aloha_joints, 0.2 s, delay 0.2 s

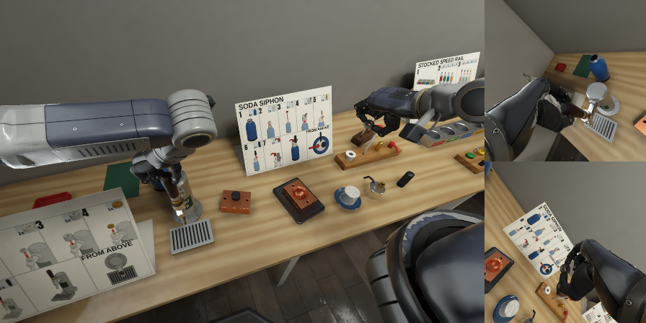R joints 107 85 -71 109 89 -58 -17, 421 -459 376, 27 -20 -94, 94 27 21, 9, tips 17 30 106, 18 62 108, 6 45 64, -10 42 58, -22 41 52. L joints 8 109 -99 95 83 -108 136, 450 54 322, 0 0 -100, -59 -81 0, 25, tips 15 -26 124, 24 -66 125, 6 -66 125, -10 -42 56, -22 -42 51. Torso joints 666. Base. Head -17 49. Camera 108 -26 725, 63 -19 -75, -30 -95 0
[0.140, 1.906, -1.722, 1.664, 1.455, -1.877, 2.379, 0.26, 0.015, -0.026, 0.124, 0.024, -0.066, 0.125, 0.006, -0.066, 0.125, -0.010, -0.042, 0.056, -0.022, -0.042, 0.051, 1.860, 1.483, -1.245, 1.910, 1.559, -1.011, -0.303, 0.09, 0.017, 0.030, 0.106, 0.018, 0.062, 0.108, 0.006, 0.045, 0.064, -0.010, 0.042, 0.058, -0.022, 0.041, 0.052, 0.666, 0.000, 0.000, 0.000, -0.302, 0.849]

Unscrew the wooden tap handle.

[0.129, 1.901, -1.725, 1.648, 1.465, -1.891, 2.402, 0.36, 0.014, -0.021, 0.125, 0.024, -0.071, 0.125, 0.006, -0.072, 0.125, -0.011, -0.043, 0.056, -0.021, -0.041, 0.051, 1.860, 1.483, -1.244, 1.909, 1.561, -1.011, -0.305, 0.05, 0.017, 0.032, 0.105, 0.019, 0.057, 0.106, 0.006, 0.045, 0.064, -0.010, 0.042, 0.058, -0.021, 0.041, 0.052, 0.666, 0.000, 0.000, 0.000, -0.299, 0.848]
